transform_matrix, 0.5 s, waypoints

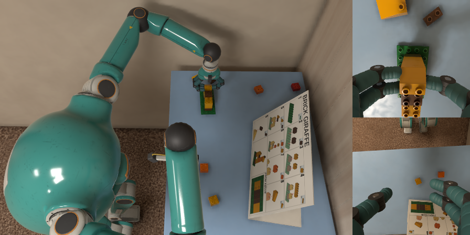R 364 -76 354, 0 0 -100, 0 100 0, 55, tips 0 -37 145, 12 35 146, -12 35 146. L 466 439 63, -1 0 -100, 100 3 -1, 26, tips 0 24 129, 12 -19 130, -12 -19 130. Base. Camera 378 -420 1253, -3 51 -86, 100 3 -2
right matrix: -1.000 0.001 0.002 0.364 0.001 1.000 0.003 -0.076 -0.002 0.003 -1.000 0.354; gripper: 0.055; thumb: 0.000 -0.037 0.145; index: 0.012 0.035 0.146; middle: -0.012 0.035 0.146
left matrix: -0.031 0.999 -0.005 0.466 1.000 0.031 -0.002 0.439 -0.002 -0.005 -1.000 0.063; gripper: 0.026; thumb: 0.000 0.024 0.129; index: 0.012 -0.019 0.130; middle: -0.012 -0.019 0.130
base: 0.000 0.000 0.000

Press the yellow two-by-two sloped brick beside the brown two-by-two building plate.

right matrix: -1.000 0.001 0.002 0.365 0.001 1.000 0.003 -0.075 -0.002 0.003 -1.000 0.354; gripper: 0.056; thumb: 0.000 -0.038 0.145; index: 0.012 0.036 0.146; middle: -0.012 0.036 0.146
left matrix: -0.029 1.000 -0.011 0.466 1.000 0.029 -0.003 0.439 -0.003 -0.011 -1.000 0.062; gripper: 0.042; thumb: 0.000 0.033 0.130; index: 0.012 -0.030 0.130; middle: -0.012 -0.030 0.130
